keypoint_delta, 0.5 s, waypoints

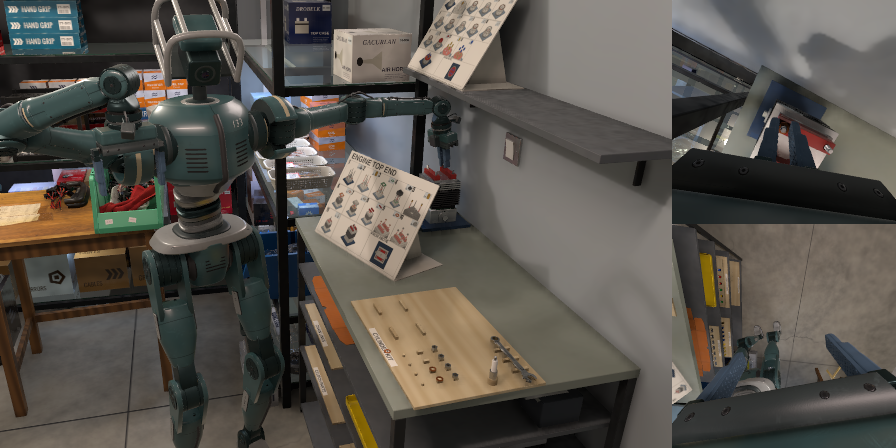R -415 424 1183, 0 100 0, -82 0 -57, 110. L 389 641 2039, 17 98 8, 49 -1 -87, 15. Base. Camera 842, 0 40 92, 100 -1 0

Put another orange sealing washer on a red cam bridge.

L500499500507499486493499512 B500500500
